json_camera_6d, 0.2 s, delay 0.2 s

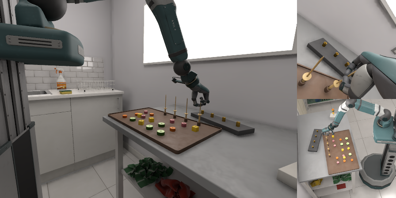R 267 43 711, 8 98 20, 94 -14 32, 0, tips 18 37 106, 19 52 107, 6 44 70. Base. Camera 257, 2 -99 -16
{"arm": {"position": [0.267, 0.043, 0.711], "rotation": [-0.340, -0.161, 0.926, 0.937, -0.144, 0.319], "gripper": 0.000, "thumb": [0.018, 0.037, 0.106], "index": [0.019, 0.052, 0.107], "middle": [0.006, 0.044, 0.070]}, "base": [0.000, 0.000, 0.000]}

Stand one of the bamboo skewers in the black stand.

{"arm": {"position": [0.297, 0.015, 0.698], "rotation": [-0.314, -0.160, 0.936, 0.946, -0.140, 0.293], "gripper": 0.000, "thumb": [0.018, 0.038, 0.105], "index": [0.019, 0.051, 0.106], "middle": [0.006, 0.044, 0.069]}, "base": [0.000, 0.000, 0.001]}
